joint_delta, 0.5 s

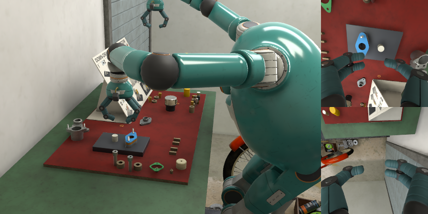R joints 112 85 -60 57 90 -113 -2, 540 -526 297, 1 0 -100, 100 1 1, 42, tips 0 -30 129, 12 29 130, -12 29 130. L joints 107 69 -77 104 -85 84 63, 510 200 105, 0 0 -100, 100 8 0, 40, tips 0 29 129, 12 -28 131, -12 -28 131. Torso joints 392. Base. Camera 188 1229 610, 16 -91 -39, -98 -18 2

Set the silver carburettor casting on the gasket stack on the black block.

R500500500500500500500499t500500500i500500500m500500500 L508480503459504511490502t500503503i500497502m500497502 B500500500
